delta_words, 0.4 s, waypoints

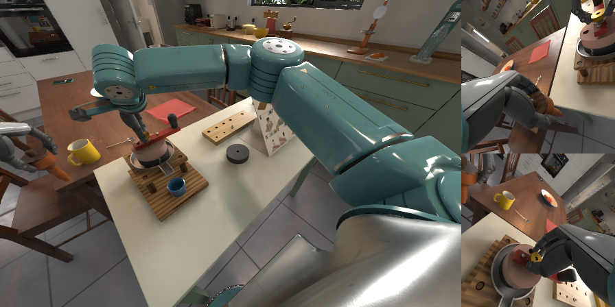R -266 289 364, 0 100 0, -55 0 83, 22, tips 17 29 124, 21 65 125, 4 67 124. L -502 299 277, 0 100 0, 2 0 -100, 46, tips 16 -14 124, 21 -74 125, 4 -76 125. Base. Camera 493, 0 71 70, 100 0 0

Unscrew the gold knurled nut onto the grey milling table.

R right 2 away 1 ccw 37 close 3t500499500i500499500m500499499 L right 0 tipaway 0 close 15t502472494i499517496m500510498 B500500500
